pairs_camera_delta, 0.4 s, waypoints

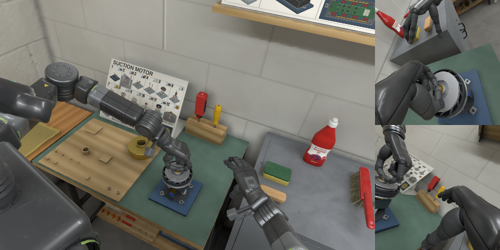R 147 185 911, -28 18 94, -11 -98 15, 96, tips 15 -12 123, 21 106 124, 4 106 125, -13 107 122, -28 104 102. L -36 165 952, -8 76 64, -100 -10 0, 1, tips 17 -34 106, 18 -57 108, 7 -44 67, -10 -40 60, -21 -40 54. Base. Camera 868, 7 -76 -64

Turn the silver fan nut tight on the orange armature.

R: position x=+0 y=+0 z=+0 thumb thumb_x=+0 thumb_y=+0 thumb_z=+0 ring ring_x=+0 ring_y=+0 ring_z=+0 | L: position x=+2 y=+0 z=-1 rotation rx=-2.1 ry=+24.5 rz=+20.2 grip=-1 thumb thumb_x=+1 thumb_y=-6 thumb_z=-3 index index_x=+1 index_y=+8 index_z=-4 middle middle_x=+0 middle_y=+0 middle_z=-3 ring ring_x=+0 ring_y=-1 ring_z=-3 little little_x=+0 little_y=-1 little_z=-2 | base forward=+0 left=+0 turn_left=+0.0
